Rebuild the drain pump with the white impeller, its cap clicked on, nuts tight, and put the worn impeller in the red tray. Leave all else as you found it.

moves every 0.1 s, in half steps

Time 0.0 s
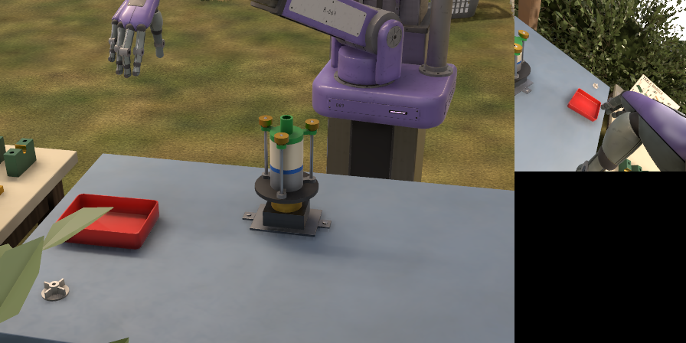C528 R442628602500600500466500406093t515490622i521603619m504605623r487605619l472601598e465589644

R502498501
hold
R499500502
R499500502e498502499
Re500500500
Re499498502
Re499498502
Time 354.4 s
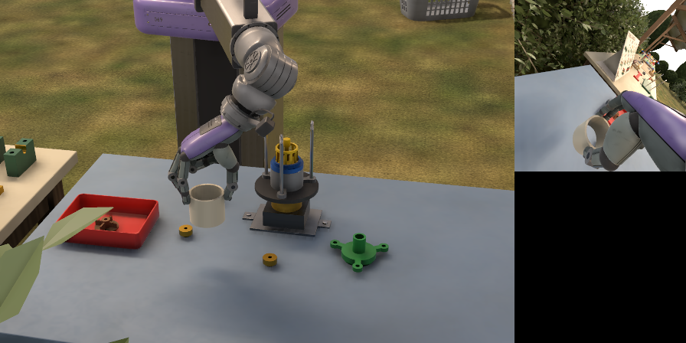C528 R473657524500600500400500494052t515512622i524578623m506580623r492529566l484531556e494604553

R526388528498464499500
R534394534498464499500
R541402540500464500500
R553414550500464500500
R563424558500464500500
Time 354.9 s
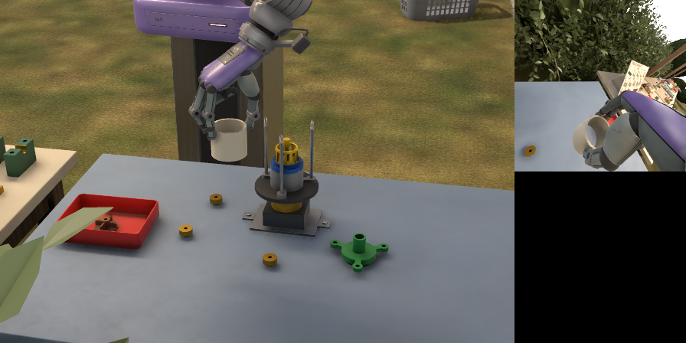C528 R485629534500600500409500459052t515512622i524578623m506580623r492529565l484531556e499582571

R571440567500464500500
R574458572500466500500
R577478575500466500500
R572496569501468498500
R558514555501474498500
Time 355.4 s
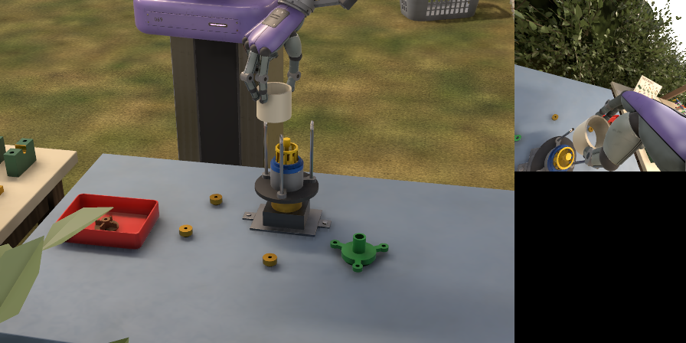C528 R504623552500600500425500434052t515512622i524578623m506580623r492529565l484531556e510575593

R536530535501482498500
R518544517501490498500
R507556506
R499556502500498500500
R496544501
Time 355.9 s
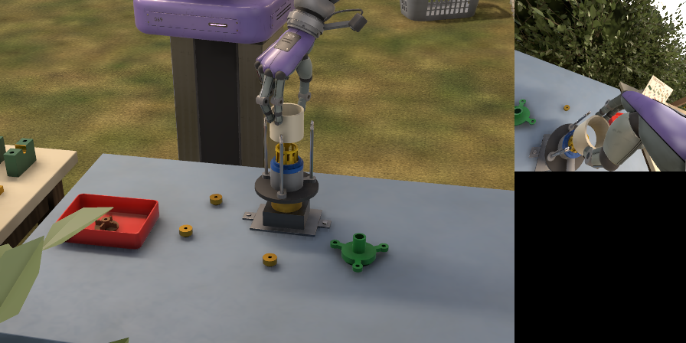C528 R507635555500600500430500429052t515512622i524578623m506580623r492529565l484531556e512585599

R498526501
hold
R498500501
hold
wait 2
R499500502
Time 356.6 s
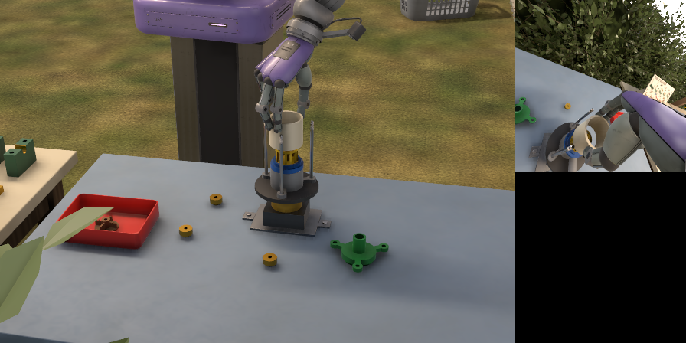C528 R507638555500600500430500429052t515512622i524578623m506580623r492529565l484531556e512588599

R498506501501500498500
R498508501
R496510501
R498510501501500498500
R498510501
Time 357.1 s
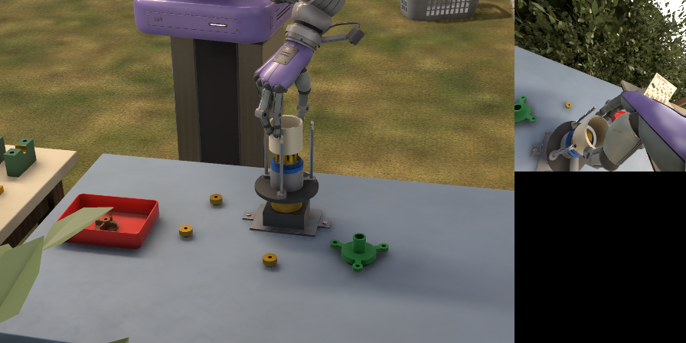C528 R507640555501600500430501429052t515512622i524578623m506580623r492529565l484531556e511590599

R499510502
R499510502
R499510502
R498508501
R498508501
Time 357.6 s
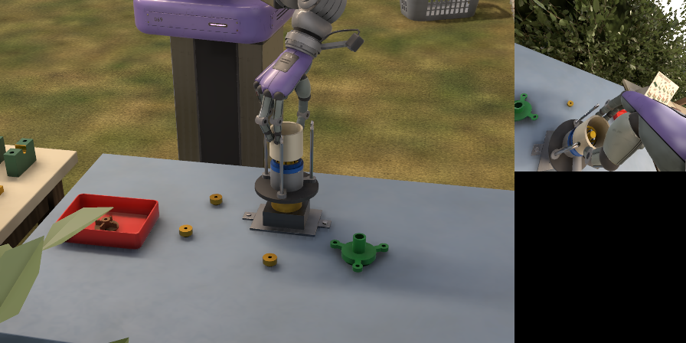C528 R507643555502600501430502429052t515512622i524578623m506580623r492529565l484531556e511592599

R498510501
R498510501
R499506502
R499504502
R499504502
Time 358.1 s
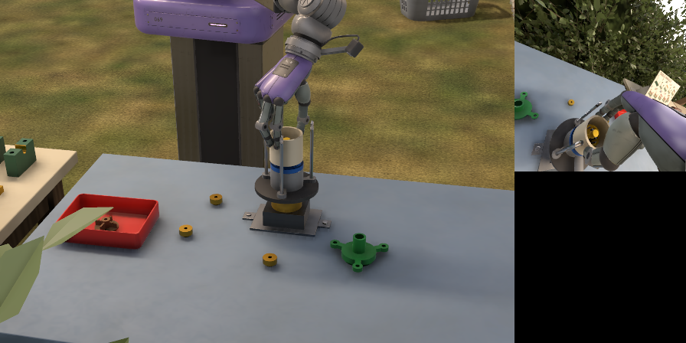C528 R507646555502600501430502429052t515512622i524578623m506580623r492529565l484531556e511594599

R498504501
R498504501
R498502501
R498502501
hold
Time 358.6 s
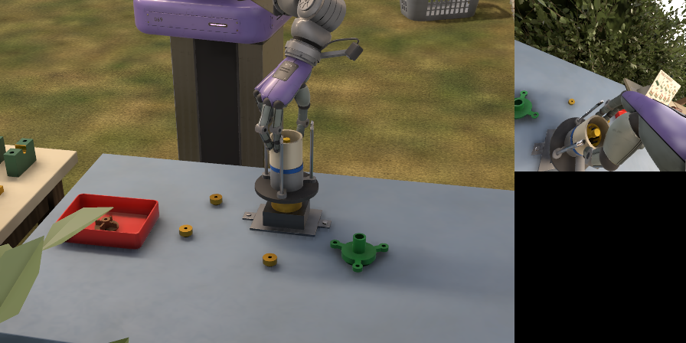C528 R507647555502600501430502429052t515512622i524578623m506580623r492529565l484531556e511595599

hold
Rt501512498i499493500m500493499
Rt500504500i500498500m500498500r500500499
Rt500499500i500501500m500501500r500500501
Rr499500500
Rt500499500i500501500m500501500r500500499
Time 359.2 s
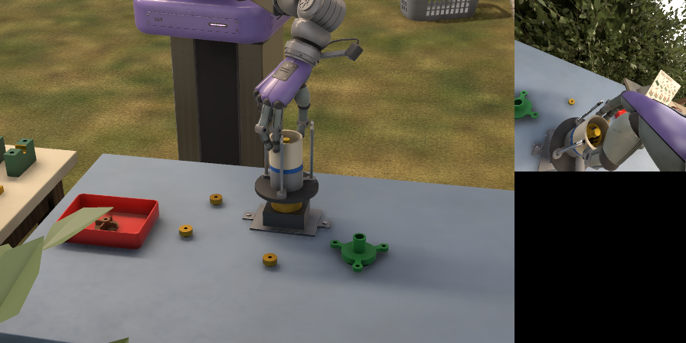C528 R507647555502600501430501429056t516510623i524580623m506582623r492528566l484531556e511595599

Rm500501500r500500499
Rt500497500i500503500m500503500
Rt500494499i500508500m500506500r500500503l500500502
R500498500t500493500i500509500m500508500r500500505l499500508
Rt500497500r500502509l499500507
Rl499501510
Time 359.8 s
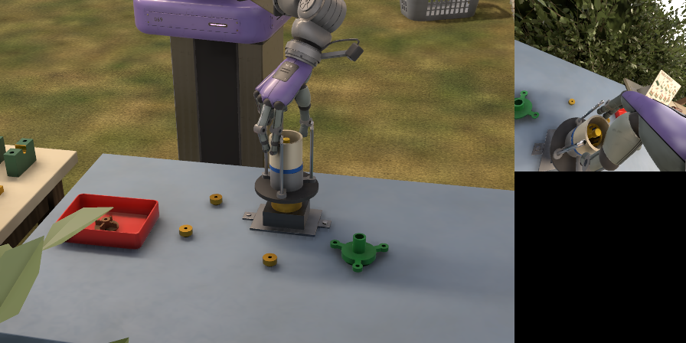C528 R507647554502600501430502429071t515504622i524589623m506590623r492529573l483530563e511595599

Ri500501500
Rr499501503l500502506
Rr499501502l500501502
Rl500501502
Rr500500501l500501502
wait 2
R498474501t500504500i500498500m500497500
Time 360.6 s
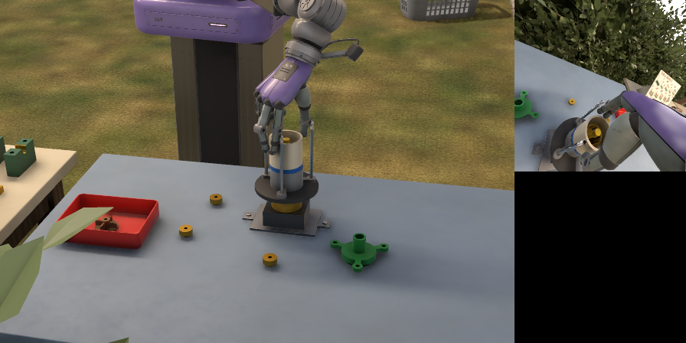C528 R507647554502600501430502429071t515505622i524590623m506590623r491531579l482533570e511595599

R498448501t500507499i500494500m500493500
R498430501t499510500i500491500m500490500r500500499
R500428500t499510500i500490500m500489500
R508444492i500489500m500489500
R522466479t500505500i500494500m500495500
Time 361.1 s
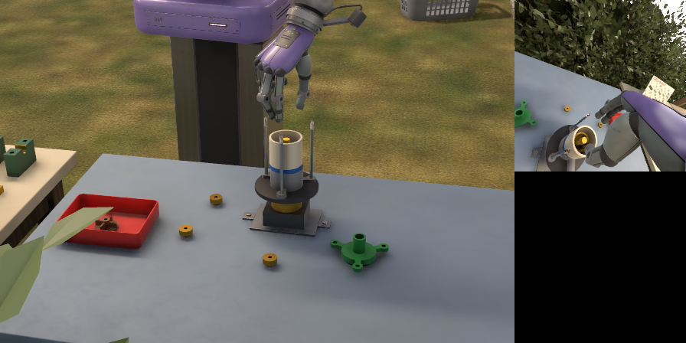C528 R508632553502600500430502429044t515517622i524576623m506576623r491531578l482533570e512583598

R540494459500498500500t500504500i500495500m500495500
R555516442t500499500i500499500m500499500
R562538432499496502500t500499499i499496500m500496499r500500498l501500499
R564552430t500497500i500499500m500499500r500500499l500500501
R563564434498496499500t500502500l500500501
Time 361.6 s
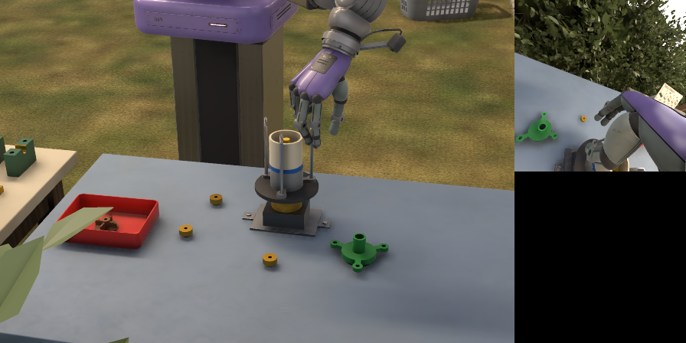C528 R523640538500600501431501428040t515517622i524572623m506572623r491531578l482532570e525588583

R558570439498496499500t500502500
R552582446498496499500t501508499i500497500m500497499r500499499l501500499
R546588452498496499500t500502500i499500500m500501500r500499500l501500500
R537590464t500502500i500499500m500499500r500500499
R526588474498498499500i500502500m500502500r500501500
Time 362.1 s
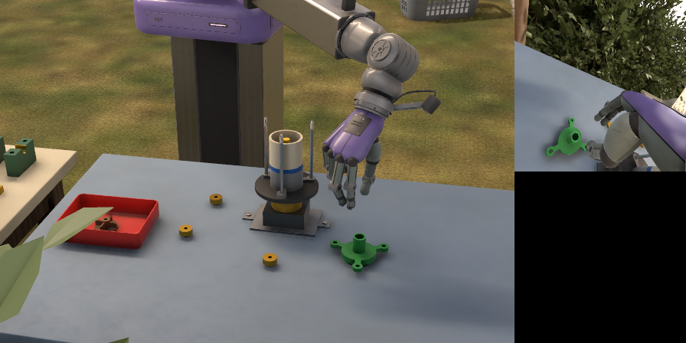C528 R535662525500600500433500426035t515522622i524572623m506572623r491531578l482532570e537606570

R514572487500498500500
R505550495i500501500m500501500
R500524500498498499500
hold
R498498501
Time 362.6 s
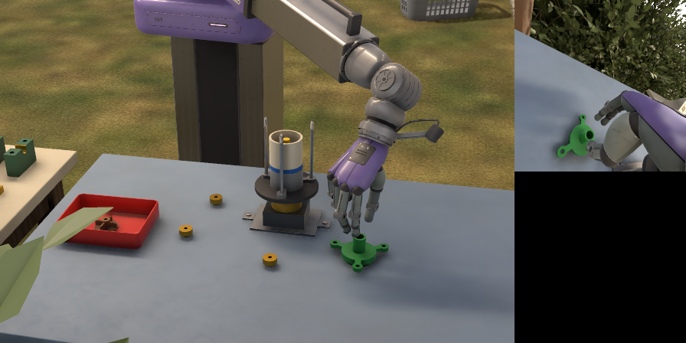C528 R537671523500600500434500425036t515522622i524573623m506573623r491532578l482532570e539617568

Rr500499500
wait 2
R499512502
R499528502r500500499
R499534502
R498530501
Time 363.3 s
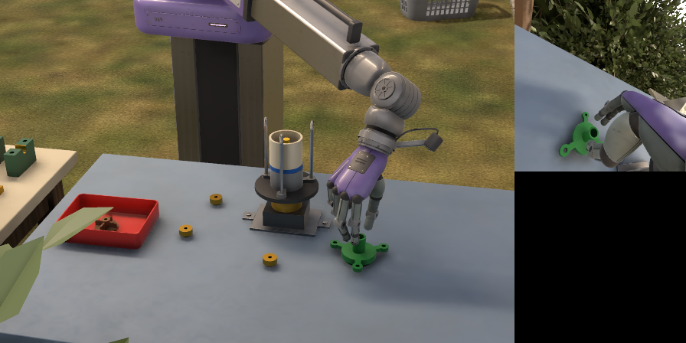C528 R537676523500600500434500425036t515522622i524573623m506573623r491531578l482532570e539621568

R498522501
R499516502
R499506502
hold
Rt500502500i500498500m500499500
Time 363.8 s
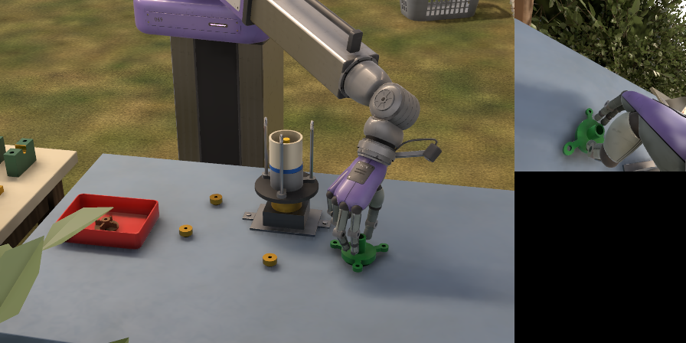C528 R537680523500600500434500425036t515522622i524573623m506573623r491531578l482532570e539624568

Rt500505500i500495500m500495500
hold
Rt500504500i500495500m500495500
Rt500504500i500495500m500495500
Rt500504500i500495500m500495500
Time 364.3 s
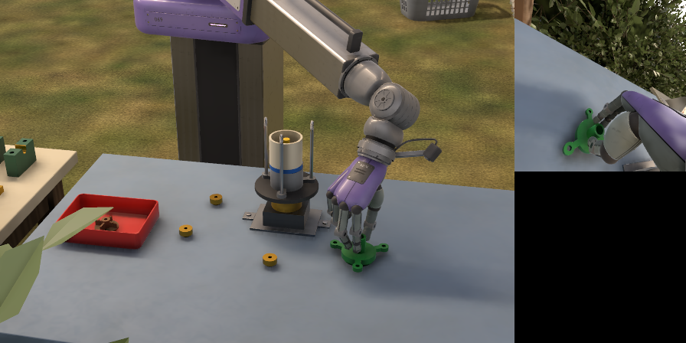C528 R537680523500600500434500425022t515528622i524565623m506566623r491531578l482532570e539624568

Rt500504500i500495499m500495500
Rt500504500i500495499m500495500
Rt499500500i500496499m500495500
Rt500503499i500501500m500499499
Rt501509497i499499500m500497498r500499497l501500499
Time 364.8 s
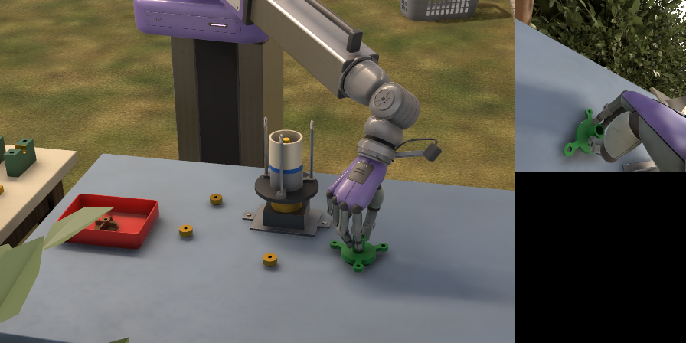C528 R537680523500600500434500425018t515529622i524562622m506562623r491531578l482532570e539624568

Rt502515495i499497500m500496498r500499496l501499496
Rt501511496r500499496l502499496
Rt501510497i499494499m499494498r500499496l502499496
Rt500509498r500499496l502500496
Rr500499496l501499496
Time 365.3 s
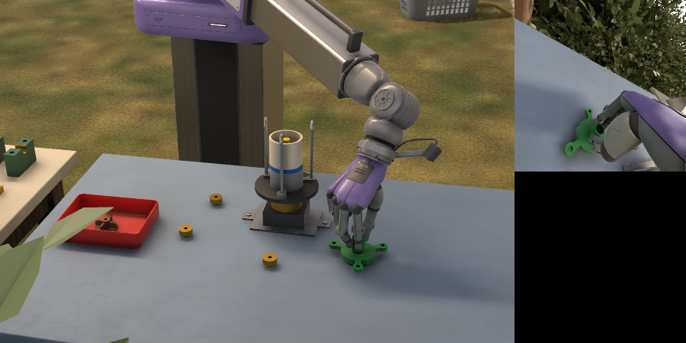C528 R537680523500600500434500425015t515531622i523561623m506562623r492530573l484531564e539624568

Rt501510497i499496499r500499496l501499496
Rt502511496r500499496l500499496
R499488502t502512496r500499496
R499472502r500499496
R498446501500502500500t501512496i500495499m500494498r500499496l500501499
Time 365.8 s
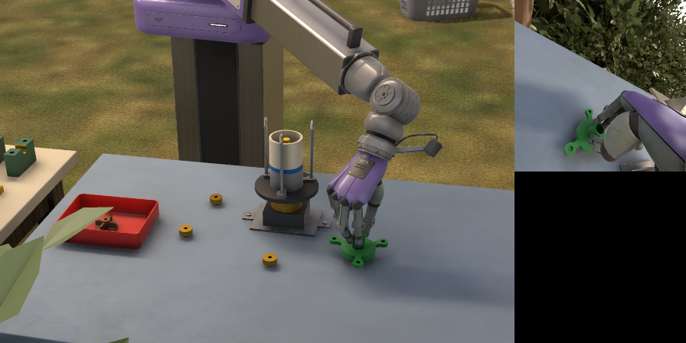C528 R537677523500600500434500425015t515532622i523562623m506562623r492528568l483530559e539623568

R498422501r500500496
R496404501500504500500i499495499l500501499
R494392500500504500500t501513496i499494499m500493497
R489388501500504500500t502514495r500501497
R484386504500504500500
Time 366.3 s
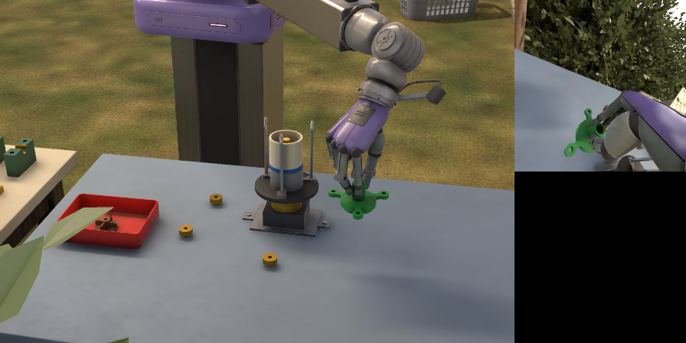C528 R535651523500600500432500427014t515532622i524561623m506561623r492529565l483531557e538602568

R477390510500504500500
R468394518500504500500
R458404532500504500500
R445418549500504500500
R437440566500504500500
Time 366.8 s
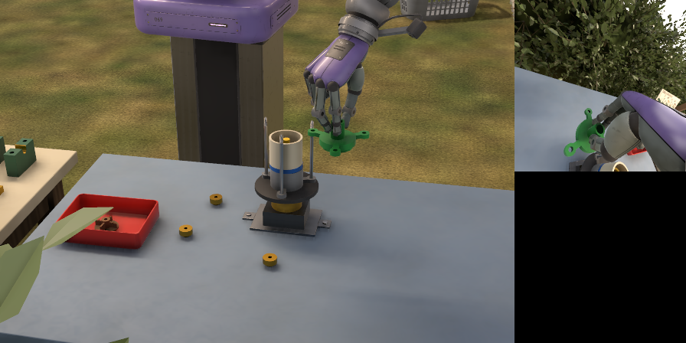C528 R525627531500600500429500429014t515532622i524561623m506561623r492529564l483531557e531580574

R431460579500504500500
R431482585499504502500
R435496586499504502500
R444510578
R456518563502504501500
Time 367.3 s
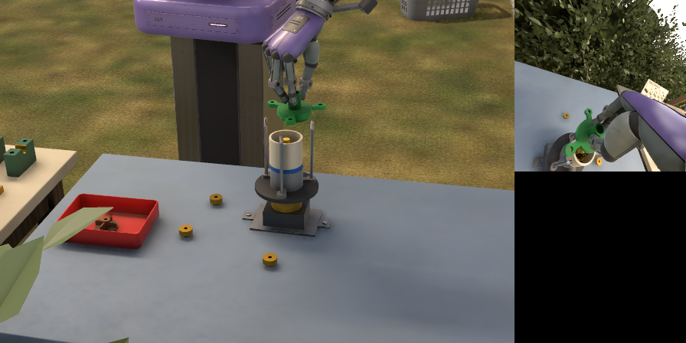C528 R509626552500600499427499431014t515532622i524561623m506561623r492529564l483531557e516577595

R473524540
R487528517
R497522505
hold
hold
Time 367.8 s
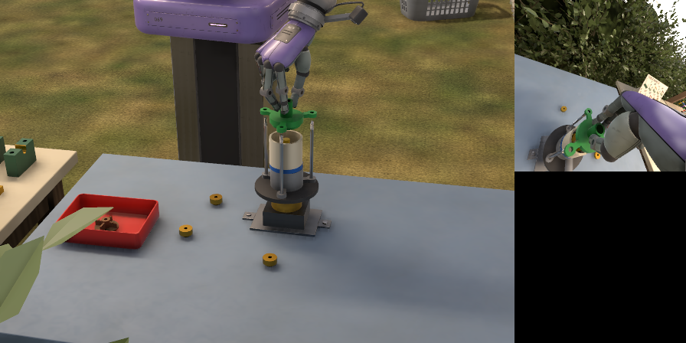C528 R507631555500600500427500432014t515532622i524561623m506561623r492529564l483531557e513582599

R498498501
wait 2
R499500502
R498506501498502501500
R498508501
R498506501498502499500
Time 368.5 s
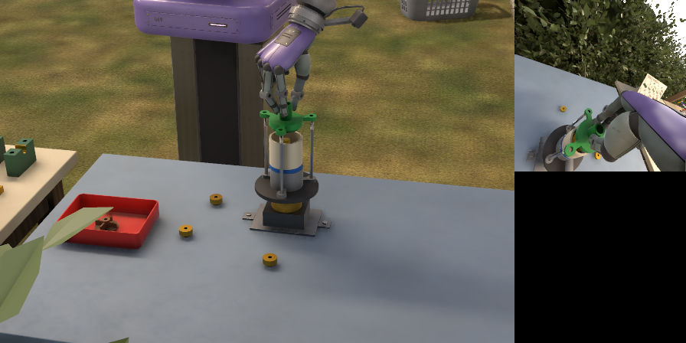C528 R507632555499600499426499433014t515532622i524561623m506561623r492529564l483531557e513583599

R499504502498500499500
R498504501
R498504501
R498504501
R498506501
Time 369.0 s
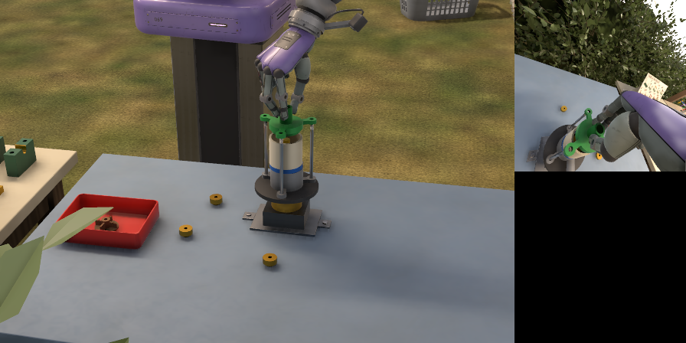C528 R507634555499600498426498433014t515532622i524561623m506561623r492529564l483531557e513585600

R497506503
R497508503i498493498
R499510504
R499510502
R498510501
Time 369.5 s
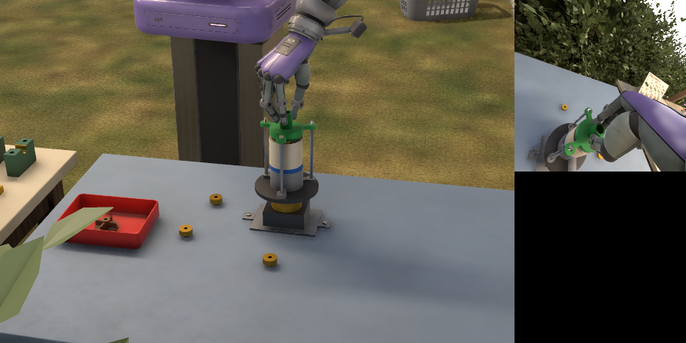C528 R507637555499600498426498433014t515532622i523561623m506561623r492529564l483531557e513587600

R498510501
R498508501
R499506502
hold
R498498499
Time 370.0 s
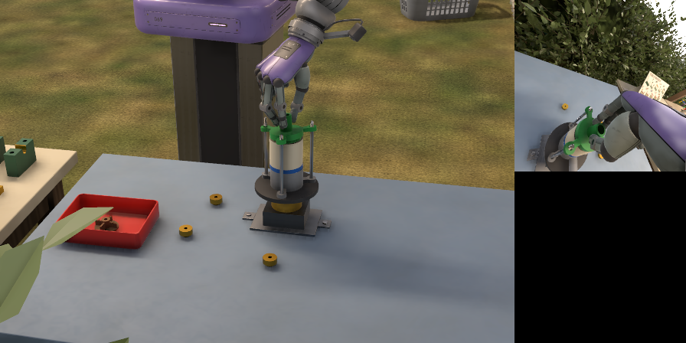C528 R507638555499600498426498433014t515532622i523561622m506561623r492529564l483531557e513589600

hold
hold
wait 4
R498504499
R500504500
hold
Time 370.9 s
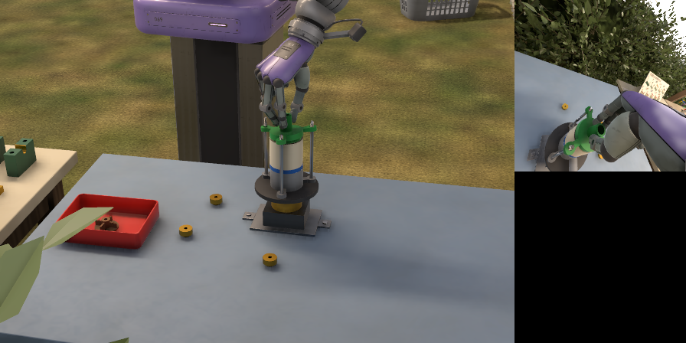C528 R507638555499600498426498433014t515532622i523561622m506561622r492529564l483531557e513589600

R502502501
hold
R499502502
R499502504
R497502503
R495502503
R496502501t501513496m500493497
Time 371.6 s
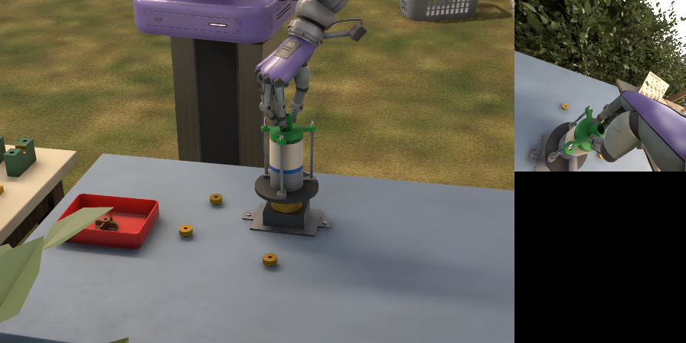C528 R507638556499600498426498433014t515532622i523561623m506561623r492529564l483531557e513589600

R496502499
R497502497
R499502498
R501502498
R502502501
hold
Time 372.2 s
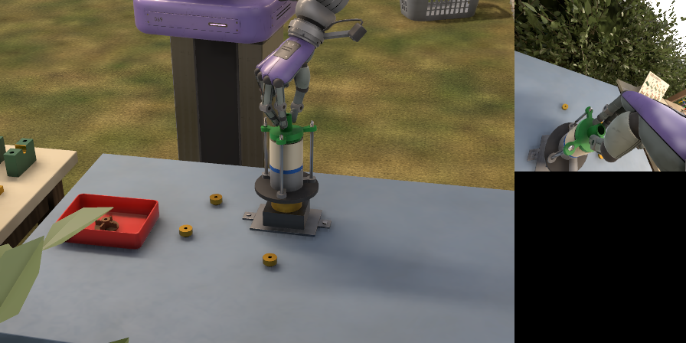C528 R507638555499600498426498433014t515532622i523561622m506561622r492529564l483531557e513589600

R499502502
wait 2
R499494502
R499486502
R499480502
R498478501
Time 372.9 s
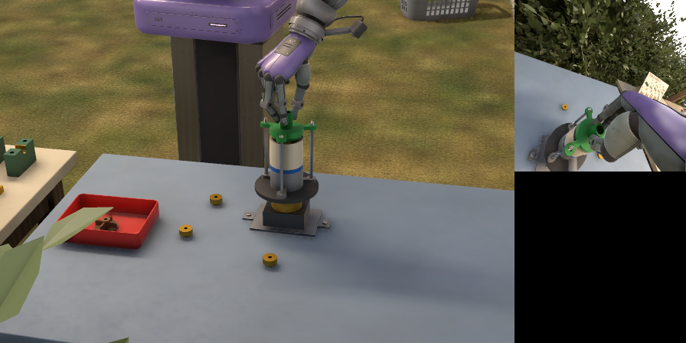C528 R507636555499600498426498433015t515531622i523561622m506561622r492529564l483531557e513587600

R498478501
R498480501
R498486501
hold
hold
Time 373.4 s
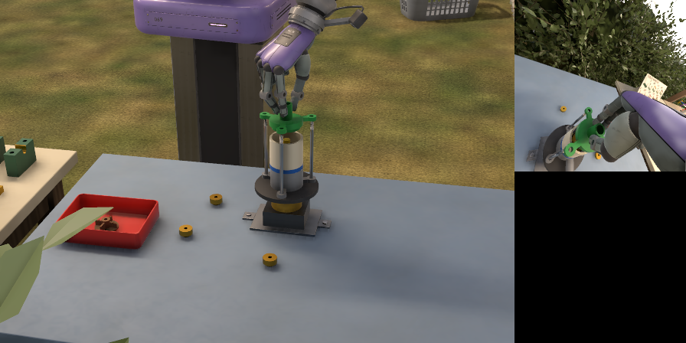C528 R507632555499600498426498433015t515531622i523561622m506561622r492529564l483531557e513584600

hold
hold
R499496502
R499494502
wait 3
R498500499502502501500
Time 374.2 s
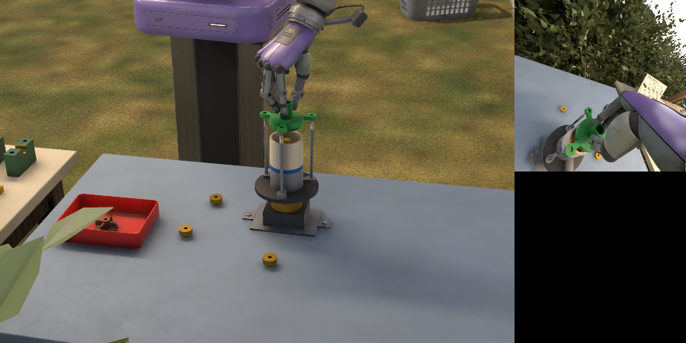C528 R507632555499600498426498433015t515531622i523561622m506561622r492529564l483531557e513583600

R497504497508504500500
R497506497511506499500
R499506498
R498506501
R497508503
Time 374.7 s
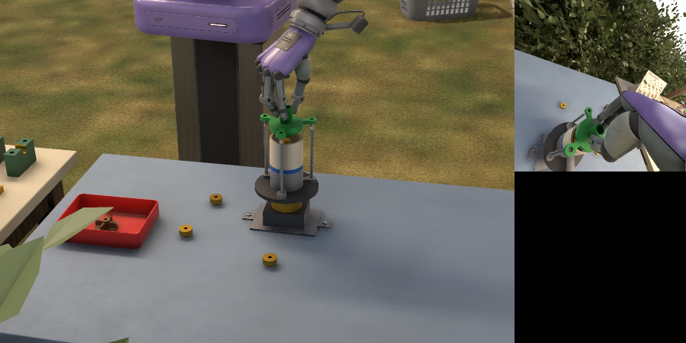C528 R507634555500600503424502435015t515531622i523561622m506561622r492529564l483531557e514584596

R497510503
R497510503
R497510503
R498510501
R499510502
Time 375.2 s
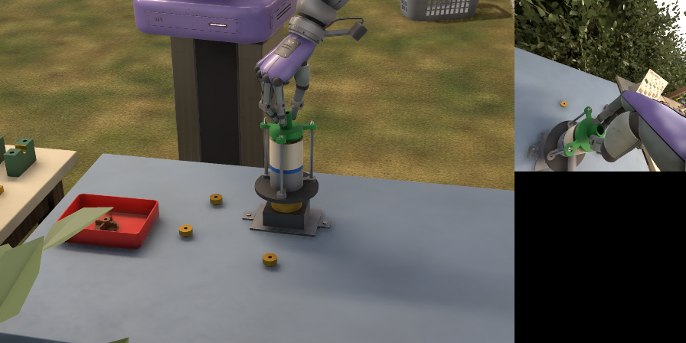C528 R507637555500600503424502435015t515531622i523561622m506561622r492529564l483531557e513586597

R499510502
R498508501
R498504501
hold
hold
R498500501t500508498i500496499m500497499r500500499
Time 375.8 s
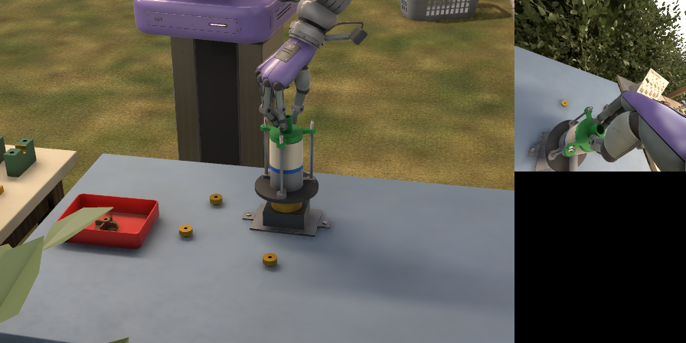C528 R507639555500600503424502435014t515531622i523561622m506561622r492529564l483531557e514588597

Rt500501500i500499500m500499500r500500499
Rt500499500i500501500m500501500r499500500
Rr499500500
Rt500499500i500501500m500501500r500500499
Ri500501500m500502500r500500499
Rt500496500i500505500m500505500
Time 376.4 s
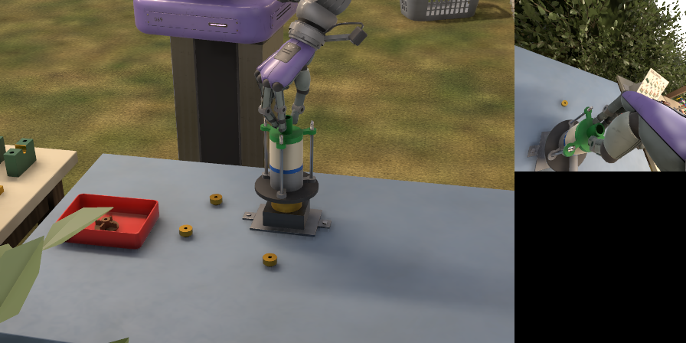C528 R507639555500600503424502435019t515529622i524563623m506563623r492529565l483531557e514588597

Rt500492499i500509500m500509500r500501506l500500506
Rt500493500m500508501r500501507l500500505
Rt500496500m500506500r500501505l500501509
Ri500502500r499501503
Rr499501503l500500503
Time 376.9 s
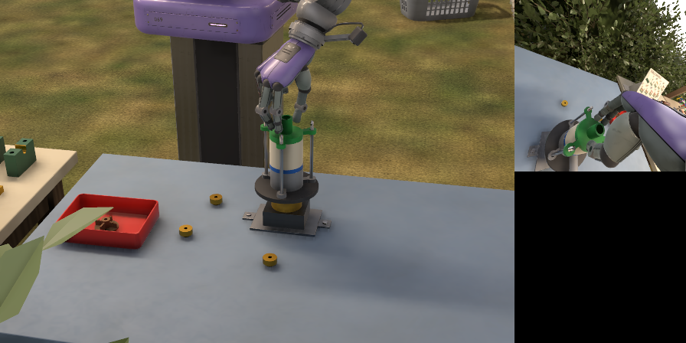C528 R507639555500600503424502435036t515522622i524572623m506573623r492530573l482531565e514588597

Rr499501503l500501502
Rr500501503l500501502
Rr500501503l500501502
Rl500501502
Rr500500502l500500504
hold
R499486502l500500502
R499470502
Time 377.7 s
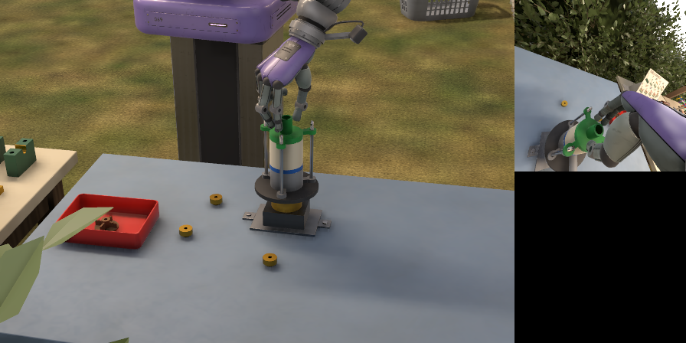C528 R507637555500600503424502435036t515522622i524572623m506573623r491531578l482532570e514588597

R498460501
R498460501
R498472501
hold
hold
hold
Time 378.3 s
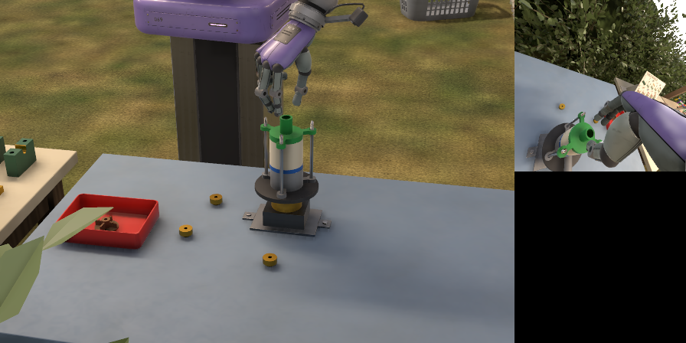C528 R507631555500600503424502435036t515522622i524572623m506573623r491531578l482532570e514581597

Ri500502500
Rt500494501i499509500m499493497
Rt500483502i496520499m499480488
Rt500473501i495526497m499469475
Rt500474499i494522496m500474474
Ri495513496m501484477
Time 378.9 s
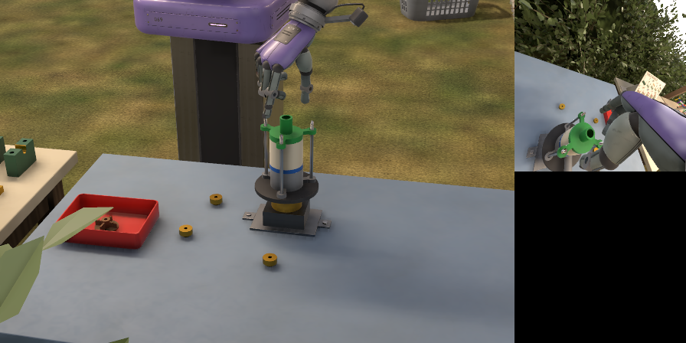C528 R507631555500600503424502435058t515498624i519598621m505543601r491531578l482532570e514582597

hold
Rm501497493
hold
R498494499500492500500t500503500i500497501
R497486495500478500500t500507500i500494502
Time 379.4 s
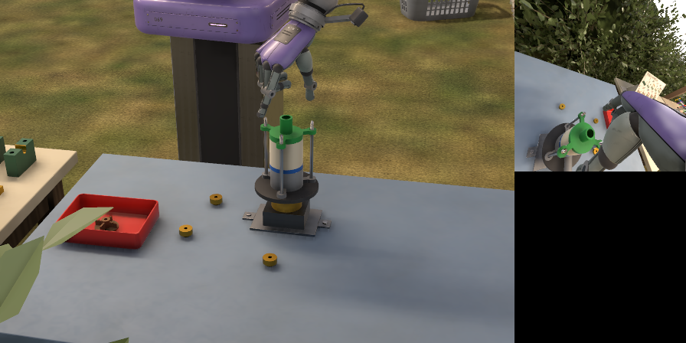C528 R507631555499600503425502434065t515490622i516603619m506537587r491531578l482532570e513581597

R493480486498462499500t500510500i499491503
R493480473498448499500t500511500i499490503
R491484464498436499500t500510500i500490502
R489488458499430498500t500511500i500490502
R487496455499428498500t500510500i500489501
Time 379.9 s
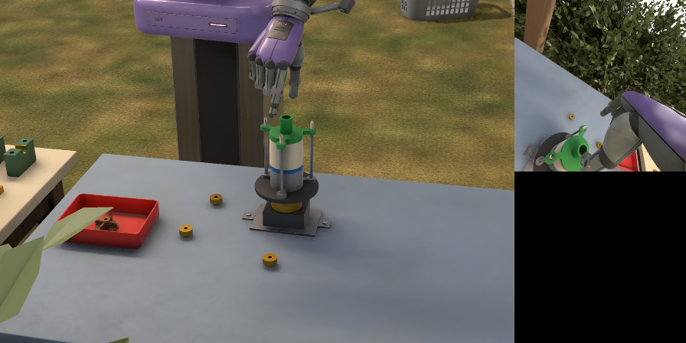C528 R505627547498600503464502407042t515506622i515589622m506536587r491531578l482532570e502578596

R487502455499428498500t500508500i500491501
R487510457499426498500t500506499i500493500
R486514459499426498500t500505500i500495500
R486520459497426497500t500505500
R490524462499428498500t500506500i500496500
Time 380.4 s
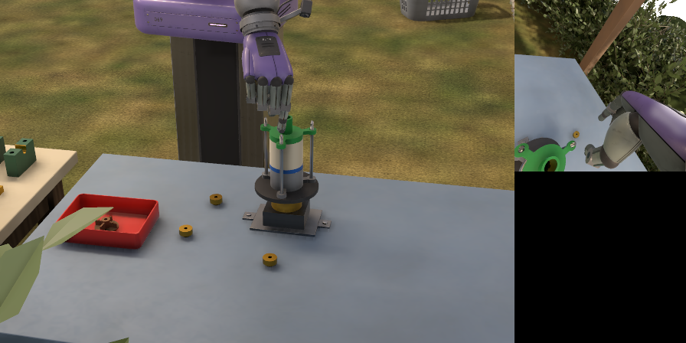C528 R502630536498600501527502404026t515516622i515578623m506536587r491531578l482532570e486581586

R491530464499428498500t500498500i500496500m500500499r500500499
R490534468499428496500t501503499i501490499m500499497r500499497l501500499
R489536472501426496500t500498500i500499500m500500499r500500499l500500501
R492538475501426498500t500502500m500500501
R494538478501428498500t500501500i499502500
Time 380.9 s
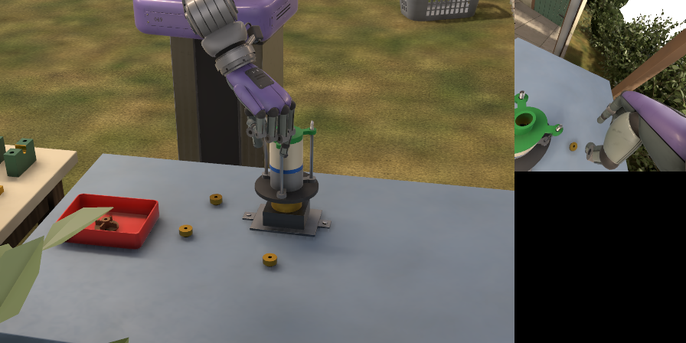C528 R500639528499600500580501440021t515518622i516573623m506536586r491531578l482532570e473589567

R495538482501434498500t500508499i500494500m500499499r500499498l501500499
R494546484502448499500t500502500i500501500m499500500r499500500l501501500
R493560481501472498500t500505500i500497500m500500499r500500499
R493576479t500499501i500504500m500501501r500500501
R495592482t500499500l500500501
